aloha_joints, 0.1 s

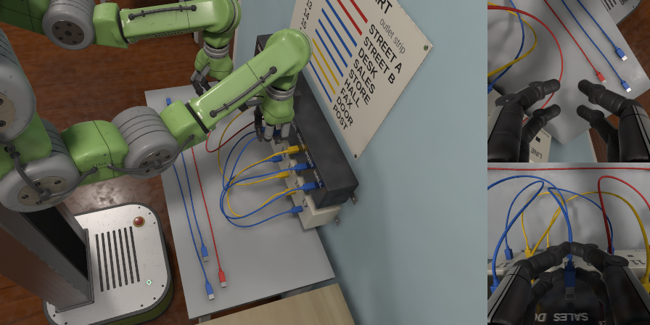R joints -17 2 55 54 122 145 49, 527 -63 236, 0 0 -100, 1 100 0, 0, tips 19 -2 146, 18 7 146, -18 12 146, -18 -11 146. L joints -10 -32 85 47 46 -128 13, 438 132 187, -4 0 -100, -73 68 3, 21, tips 19 18 146, 18 -18 146, -18 -18 147, -18 19 147. Torso joints 801. Base. Camera 254 -530 925, 23 49 -84, 95 -29 10
[-0.176, -0.564, 1.489, 0.819, 0.807, -2.235, 0.228, 0.16, 0.019, 0.018, 0.146, 0.018, -0.018, 0.146, -0.018, -0.018, 0.147, -0.018, 0.019, 0.147, -0.294, 0.036, 0.966, 0.949, 2.124, 2.539, 0.861, 0.00, 0.019, -0.002, 0.146, 0.018, 0.007, 0.146, -0.018, 0.012, 0.146, -0.018, -0.011, 0.146, 0.801, 0.000, 0.000, 0.000]

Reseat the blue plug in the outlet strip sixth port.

[-0.176, -0.564, 1.489, 0.819, 0.807, -2.235, 0.228, 0.17, 0.019, 0.018, 0.146, 0.018, -0.018, 0.147, -0.018, -0.019, 0.147, -0.018, 0.018, 0.147, -0.290, 0.064, 0.939, 0.940, 2.137, 2.523, 0.872, 0.00, 0.019, 0.028, 0.124, 0.018, -0.036, 0.113, -0.018, -0.031, 0.115, -0.018, 0.032, 0.115, 0.801, 0.000, 0.000, 0.000]
